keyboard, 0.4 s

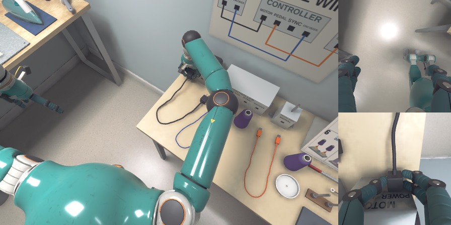R 62 751 564, 3 100 7, -82 -2 58, 25, tips 0 -21 145, 12 21 147, -12 21 147. L -494 560 302, 0 100 0, 97 0 -24, 126, tips 0 75 145, 12 -74 147, -12 -74 147. Base. Camera 807, -5 90 43, 100 6 0

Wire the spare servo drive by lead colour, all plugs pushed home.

R> d2 r24 s8 z9 thumb 0 -4 0 index 0 5 0 middle 0 5 0
